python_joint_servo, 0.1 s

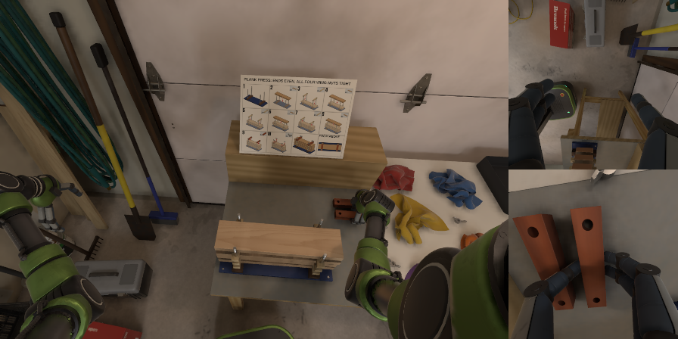R joints 38 15 61 21 -40 147, 510 -519 23, 0 0 -100, -96 29 0, 27, tips 0 -23 145, 12 21 146, -12 21 147. L joints 34 28 80 30 -81 132, 602 512 251, 0 0 -100, 96 -27 0, 112, tips 0 66 145, 12 -64 146, -12 -64 147. Torso joints 779. Base. Camera 108 -14 977, 60 -11 -79, -18 -98 0
right.servo_j([0.659, 0.258, 1.063, 0.374, -0.691, 2.562])
right.gripper.move(0.027)
right.move_thumb(0.000, -0.023, 0.145)
right.move_index(0.012, 0.021, 0.146)
right.move_middle(-0.012, 0.021, 0.147)
left.servo_j([0.601, 0.488, 1.393, 0.519, -1.407, 2.310])
left.gripper.move(0.112)
left.move_thumb(0.000, 0.066, 0.145)
left.move_index(0.012, -0.064, 0.146)
left.move_middle(-0.012, -0.064, 0.147)
torso.move(0.779)
base.move(0.000, 0.000, 0.000)

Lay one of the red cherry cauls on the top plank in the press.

right.servo_j([0.655, 0.231, 1.170, 0.353, -0.770, 2.587])
right.gripper.move(0.012)
right.move_thumb(0.000, -0.011, 0.141)
right.move_index(0.012, 0.011, 0.144)
right.move_middle(-0.012, 0.010, 0.143)
